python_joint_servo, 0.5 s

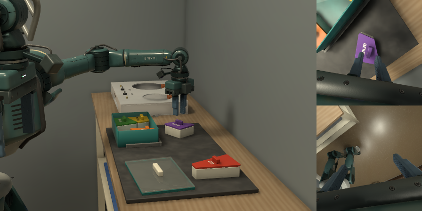R joints 21 132 -5 103 133 -98 6, 290 -442 334, 0 0 -100, 0 -100 0, 110. L joints 97 70 -95 66 -89 92 -43, 471 557 104, 0 0 -100, 62 79 0, 27. Torso joints 391. Base. Camera 643 -1170 603, -14 95 -26, 99 15 0
right.servo_j([0.360, 2.311, -0.092, 1.797, 2.327, -1.710, 0.106])
right.gripper.move(0.110)
left.servo_j([1.689, 1.221, -1.653, 1.143, -1.548, 1.614, -0.743])
left.gripper.move(0.027)
torso.move(0.391)
base.move(0.000, 0.000, 0.000)

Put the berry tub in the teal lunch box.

left.servo_j([1.654, 1.224, -1.656, 1.147, -1.544, 1.576, -0.741])
